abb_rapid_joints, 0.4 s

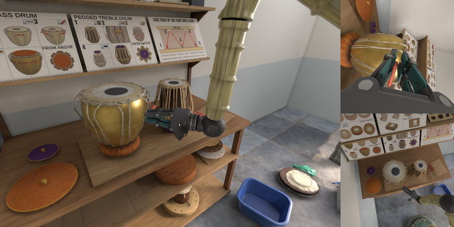R joints 128 9 1 126 -17 87 -94, 782 -210 272, 98 19 1, -1 -3 100, 14. Torso joints 674. Base. Camera 471 278 581, 38 -80 -46, -90 -43 1
MoveAbsJ [127.5,8.7,1.0,125.6,-17.5,87.4,-93.9], vmax, fine, tool0;
g_MoveTo 13.6;
Set_torso [673.7];
Set_base [0.0,0.0,0.0];

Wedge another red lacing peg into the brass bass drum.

MoveAbsJ [126.8,6.8,4.6,122.8,-14.1,85.0,-94.7], vmax, fine, tool0;
g_MoveTo 0.1;
Set_torso [672.7];
